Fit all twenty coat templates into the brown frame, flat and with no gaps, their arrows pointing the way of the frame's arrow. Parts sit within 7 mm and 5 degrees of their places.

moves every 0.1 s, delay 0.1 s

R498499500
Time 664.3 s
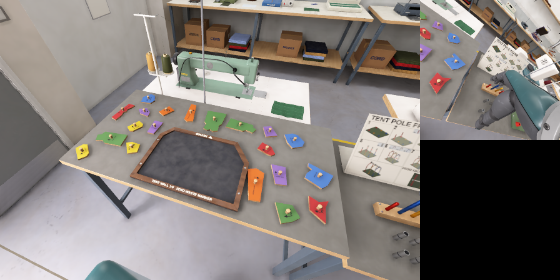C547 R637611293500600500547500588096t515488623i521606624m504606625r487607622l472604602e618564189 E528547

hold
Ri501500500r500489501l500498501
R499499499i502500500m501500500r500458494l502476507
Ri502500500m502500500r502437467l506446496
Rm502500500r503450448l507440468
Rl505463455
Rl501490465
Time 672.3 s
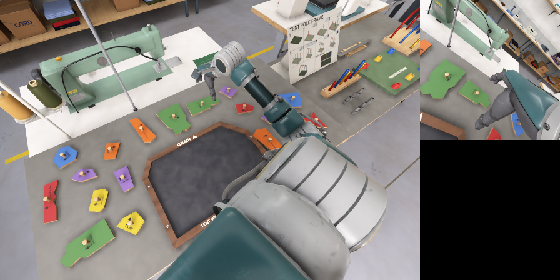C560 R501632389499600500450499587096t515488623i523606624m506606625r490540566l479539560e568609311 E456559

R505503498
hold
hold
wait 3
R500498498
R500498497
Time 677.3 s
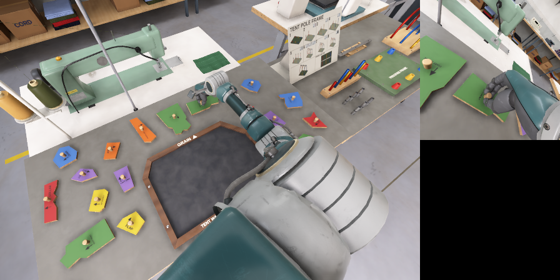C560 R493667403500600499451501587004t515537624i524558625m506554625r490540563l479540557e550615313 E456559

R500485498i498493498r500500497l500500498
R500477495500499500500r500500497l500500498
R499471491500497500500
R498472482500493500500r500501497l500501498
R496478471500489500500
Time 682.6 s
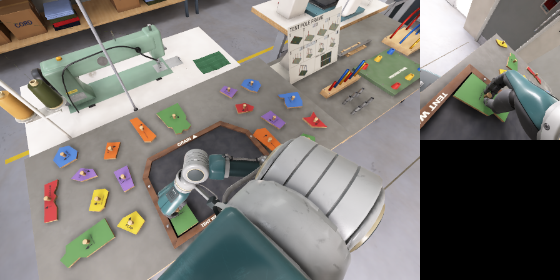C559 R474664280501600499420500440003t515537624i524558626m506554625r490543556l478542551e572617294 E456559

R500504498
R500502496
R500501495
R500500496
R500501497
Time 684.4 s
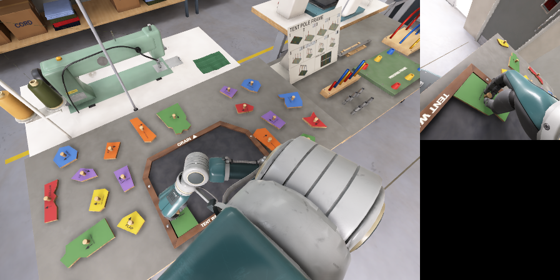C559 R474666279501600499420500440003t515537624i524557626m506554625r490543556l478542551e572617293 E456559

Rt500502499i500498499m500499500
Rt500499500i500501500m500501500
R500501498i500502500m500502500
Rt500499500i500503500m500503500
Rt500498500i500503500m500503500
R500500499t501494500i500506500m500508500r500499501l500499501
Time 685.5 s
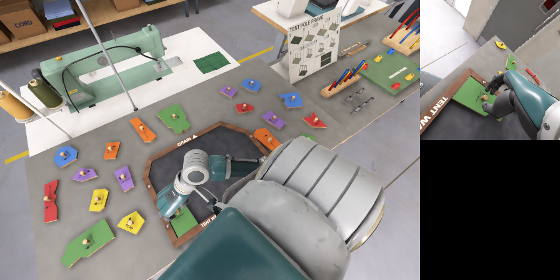C559 R473656280500600499420500440024t515527624i524566625m506566625r490540563l479540555e571617296 E456559

R474485514500498500500e470509515
R463493520500497499500l500500502e459512516
R456498524500497499500l500500502e452512516
R453500526500497500500
R453500526500497500500l500500501
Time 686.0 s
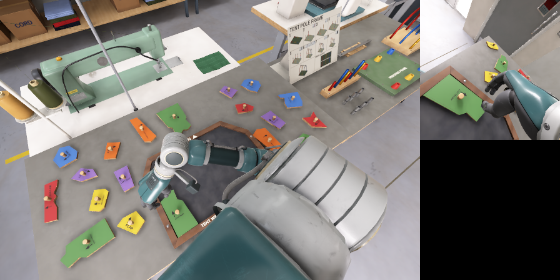C559 R455653291501600499423500436022t515528624i524565625m506566625r490540566l478540558e549622304 E456559

R453499526501497500500
R453500525500497500500l501500501
R453502526500498501500
R454505525501498501500
R460508522501498500500
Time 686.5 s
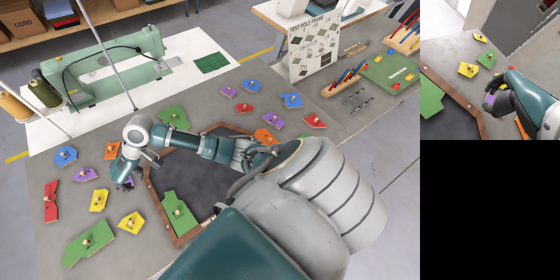C559 R433654304502600499426500433022t515528624i524565625m506566625r490540566l479540559e523620311 E456559

R467509517501498500500l500499500
R477509512
R486507507500499501500
R495505502
hold
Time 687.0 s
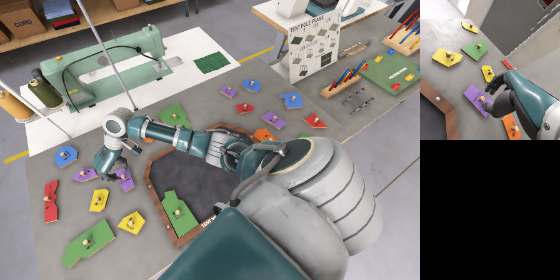C560 R420658311502600499428500430022t515528624i524565625m506566625r490540566l479539559e512618312 E456559

R500500499
hold
R500499499501500500500
hold
hold
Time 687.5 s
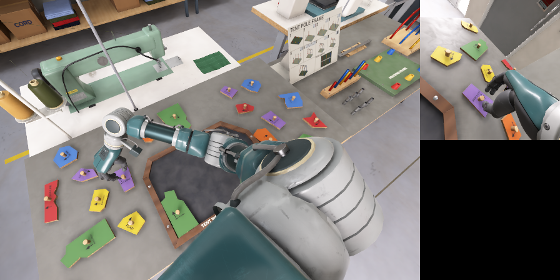C560 R419658311502600500428501430022t515528624i524565625m506566625r490540566l479539559e512618312 E456559

hold
R499504498
R499508497
R499513497
R500515498
R500514498
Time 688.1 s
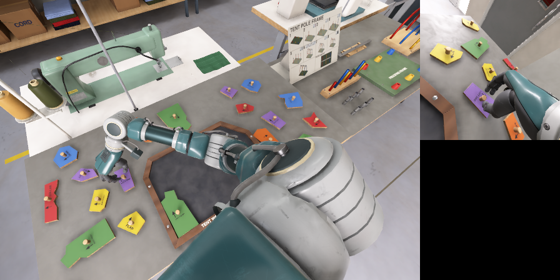C559 R419663311502600499428501430022t515528624i524565625m506566625r490540566l479539559e512618311 E456559

R500512498i500498500m500498500
R500508498t500503500i500496500m500496500
R500505499i500496500
Ri500496500m500496500
Rt500503500i500496500m500496500
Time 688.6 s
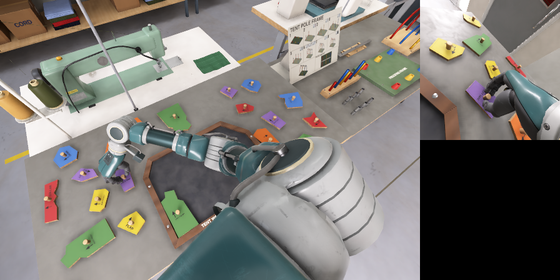C560 R419667311502600500428501430015t515531624i524561625m506562625r490540566l479539559e512619310 E456559

Ri500495500m500496500
Rt500503500i500495500m500496500
Rt500503500i500495500m500496500
Rt500498501i499500500m500496501
Rt500498500m500496500
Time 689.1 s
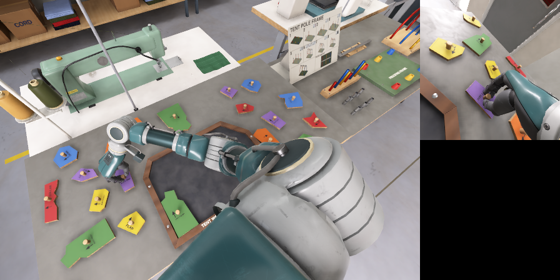C559 R419667311502600500428501430008t515532624i524556626m506555625r490540566l479539559e512619310 E456559

Rm500495500
Rt500506499i500495499m500499499
Rt501511498i499493498m500498498r500500497l500501498
Rt500507499i500495499m500501499l501500497
Rm500499499r500500497l501500497
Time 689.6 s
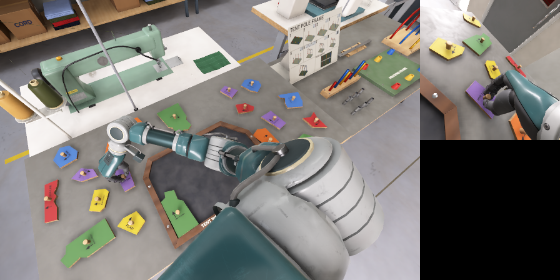C560 R419667311502600500428501430005t515534624i524555626m507553624r490540564l479539558e512619310 E456559

Rt501506498i499494498r500500497l500500498
Rt501507498m499498499r500500497l500500498
Rt501508498i498493498m499497499r500500497l500501498
Rr500500497l501501498
Rt502509498l501501498
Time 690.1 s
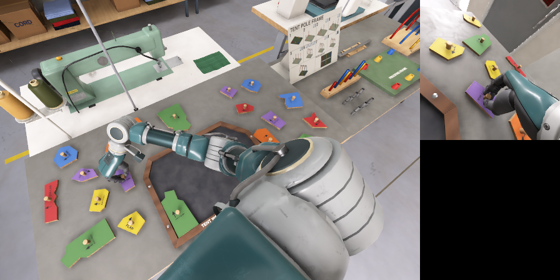C559 R419667311502600499428501430004t514534624i524555626m506551624r490540559l479540554e512619310 E456559

R500499498i498493497r500501498l500501498
R500493499i498492497
R501485499t502509497l500501499
R503476498t502510497r499501499l500501499
R507472495e505499503
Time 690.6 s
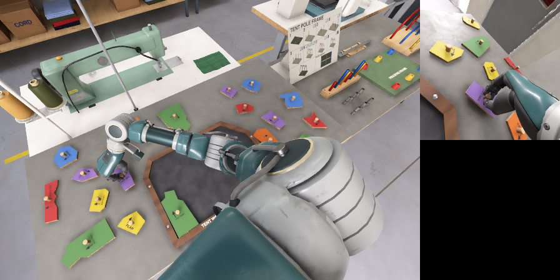C560 R420662311502600500428501430003t514535624i524555626m506551624r490541557l479541552e513618311 E456559

R517473492
R527479488500501500500i497491497r500501499
R539488485t503510497i497490496
R547495481500501499500r500502499
R551499479500501499500
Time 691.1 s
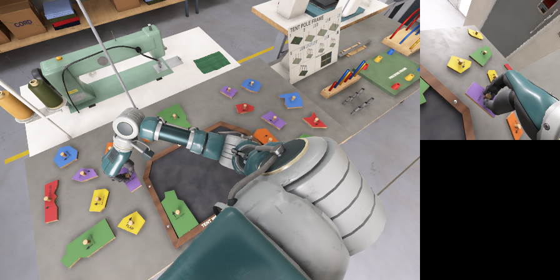C560 R438652304501600500427501432003t514535624i524555626m506551624r490543556l478542551e528621311 E456559

R551500479t503511497
R551500479499501500500
R550500480499502500500e553496488
R550501479e554492487
R550501479500501499500e554486487
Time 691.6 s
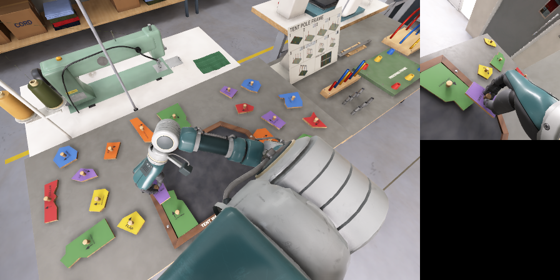C559 R462652294501600499426500433003t514535624i524555626m506551624r490543556l478542551e556619305 E456559

R551502479500501499500t504511497i498489496m501500500
R550505480
R544508482500501500500
R535510485
R523510490
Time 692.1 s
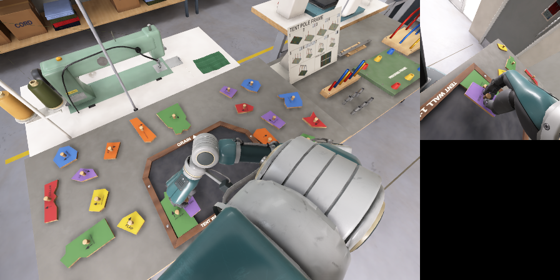C559 R487656285501600500424500435003t515535624i525555626m507552624r490543556l478542551e581607299 E456559

R514508494500500499500t503507498i497491497
R506504497
hold
Rm500500501
hold
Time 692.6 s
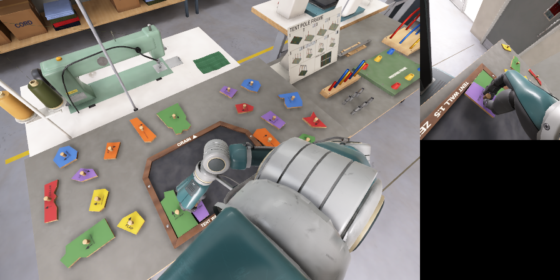C559 R489657284501600500424501435004t515535624i524555626m507552625r490543556l478542551e585604298 E456559

hold
R500500499
hold
hold
hold
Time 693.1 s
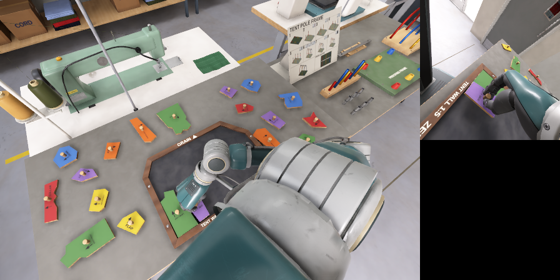C559 R489658284502600500424501435004t515535624i524555626m507552625r490543556l478542551e585604298 E456559

R499504499500503500500
R499508499500505500500
R499510499500504500500
R499510500500502500500e502503492
R499510500
R499510499500501500500
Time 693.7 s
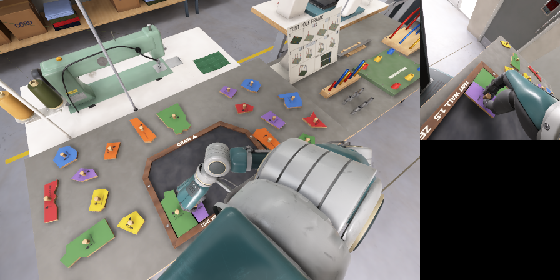C559 R489662284501600499421501439004t515535624i524555626m507552625r490543556l478542551e585605294 E456559

R499508499
R500507499
R499504498
R498502497
R498501497t504508498i498492497
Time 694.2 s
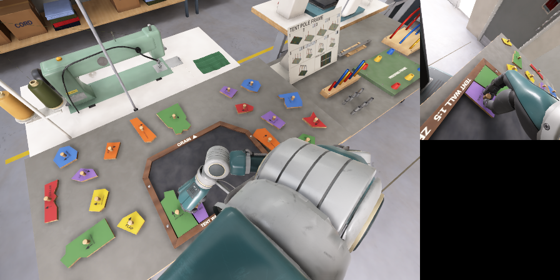C559 R489665284501600499420501439004t515534624i524555626m507552625r490543556l478542551e585606293 E456559

R498501497
hold
R499502498
hold
hold
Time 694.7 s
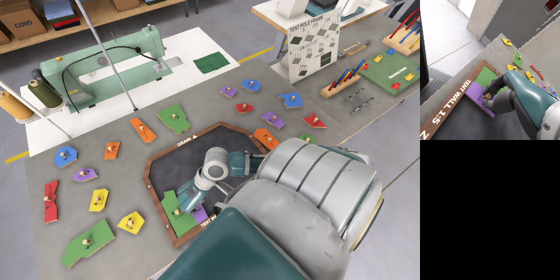C559 R488666283501600499420500439004t516534625i524554626m507552625r490543556l478542551e585607293 E456559

Rt503511497i497492497m500499499
Rt503512496
Rt503513496i498491496
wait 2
R499502499t502506499i498496499
Rt499500500i499500500m500500501
Rt500499500i499501500m500501500
Rt500499500i500502500m500502500
Rt500498500i500503500m500503500
R500501500t500497500i500503500m500504500
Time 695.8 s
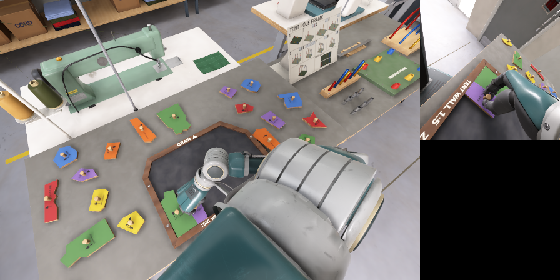C559 R488666283501600499420501439008t516532625i524556626m507554625r490543556l478542551e585607293 E456559

R500492500t500491500i500512500m500511500r500498504l500498502
R500481499i500512499m500510500r500499503l501498503
R497473499t500496500i500507500r500498507l501498506
R492473499500499500500t500502500i500501500r500500504
R482478500500498500500t500504499i500498500m500501500r500500504
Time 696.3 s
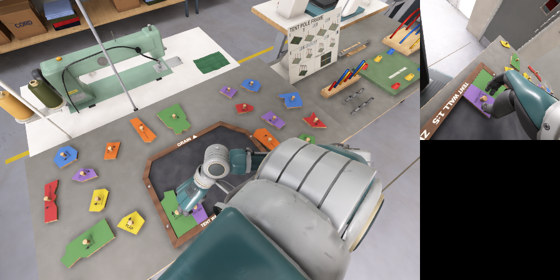C559 R488658283501600499420501439026t515524625i524567625m507564625r490541561l479539556e584606296 E456559

R470486501500497500500t500503500r500500502l500500502
R457493503500495500500r500500502l500500502e453532509
R448498504500493500500e441534509
R444499504500493500500r500499501
R444500503500493500500r500499501
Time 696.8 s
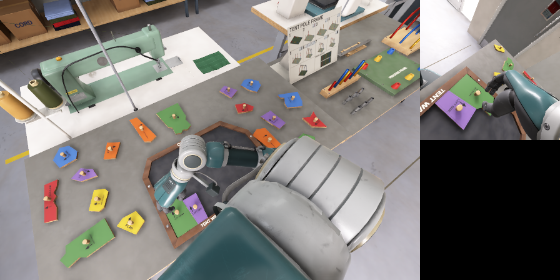C559 R468653285501600499426500433022t516528625i524565625m507565625r490541565l479539559e559620301 E456559

R445500503500493500500
R445499503500493500500
R445499503501494501500
R445499503501494501500
R446499503500493501500e442496501
